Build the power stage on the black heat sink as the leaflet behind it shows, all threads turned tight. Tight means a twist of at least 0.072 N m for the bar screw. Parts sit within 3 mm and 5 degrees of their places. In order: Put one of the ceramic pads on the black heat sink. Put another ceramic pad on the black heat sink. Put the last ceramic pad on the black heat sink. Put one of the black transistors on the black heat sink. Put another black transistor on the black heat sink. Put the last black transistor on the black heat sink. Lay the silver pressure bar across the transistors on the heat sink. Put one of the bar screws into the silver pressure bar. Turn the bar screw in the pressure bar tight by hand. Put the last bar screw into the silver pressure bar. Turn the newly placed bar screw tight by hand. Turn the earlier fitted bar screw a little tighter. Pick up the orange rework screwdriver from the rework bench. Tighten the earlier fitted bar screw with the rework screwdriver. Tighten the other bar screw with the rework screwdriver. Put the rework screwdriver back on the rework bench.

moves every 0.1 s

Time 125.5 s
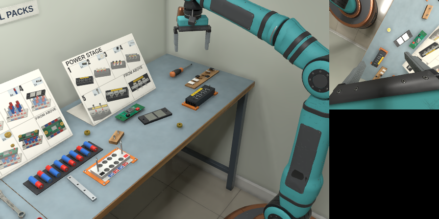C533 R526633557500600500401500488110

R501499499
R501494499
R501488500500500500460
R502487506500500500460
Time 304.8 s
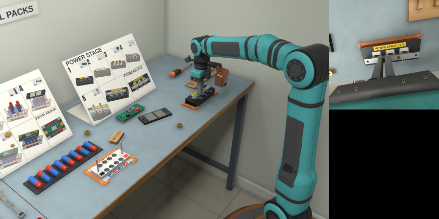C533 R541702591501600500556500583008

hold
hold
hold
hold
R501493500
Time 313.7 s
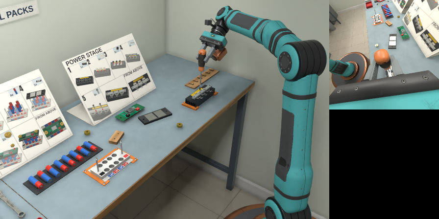C533 R540660589447563443426499567033

R500501499500504500500
R500502499500506500500
R500502499500507500500
R501502500500508500500
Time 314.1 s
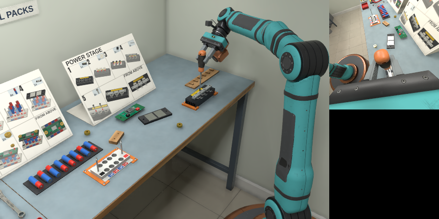C533 R540661589443563447431499572033

R501502499500507500500
R501503500
R500503499500502500500
R500503499
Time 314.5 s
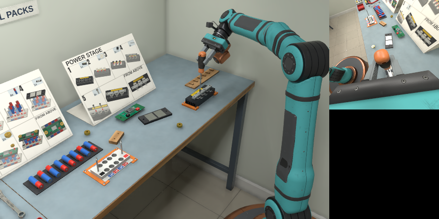C533 R540662590441563450435499576033

R500502499
R501501499
hold
hold
hold
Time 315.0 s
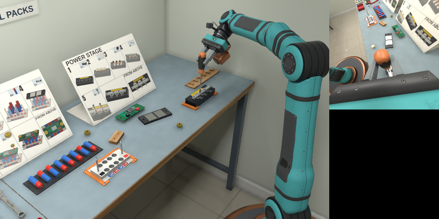C533 R540663589441563450435499576033

R500500499
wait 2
R500500499500505500500
R500500500500510500500
R500500499500514500500
R499501500500515500500
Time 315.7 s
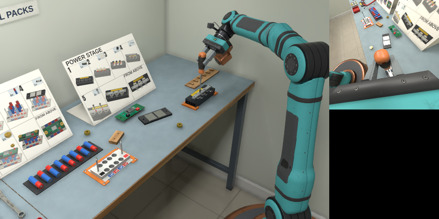C533 R540663590436563456443499582033

R499501500500515499500
R499501500500515499500
R500501500500516499500
R500500500500516500500
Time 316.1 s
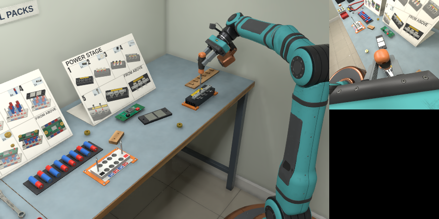C533 R539663590429563469459499591033

R500500500500515500500
R500500500500514499500
R500500500500510499500
hold
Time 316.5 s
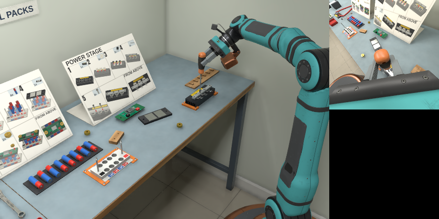C533 R539663590424563481475499597033

hold
hold
hold
R501500499500505499500
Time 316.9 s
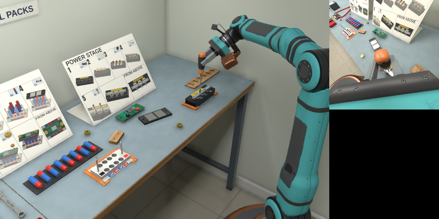C533 R539663590424563482476499597033

R500501499500510499500
R500501499500513499500
R500501500500514499500
R500501500499514500500
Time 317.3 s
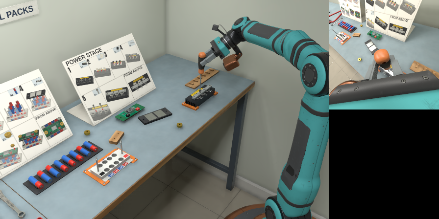C533 R539663590422563494491499600033

R501501500499514500500
R500501500499514500500
R500501500499514499500
R500501500500514499500
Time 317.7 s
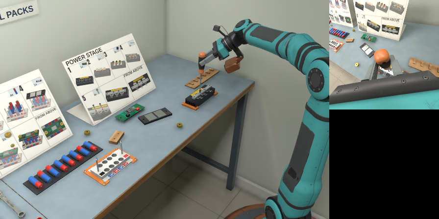C533 R539663591422563507508499600033

R500500500500513499500
R500500499500509499500
hold
hold
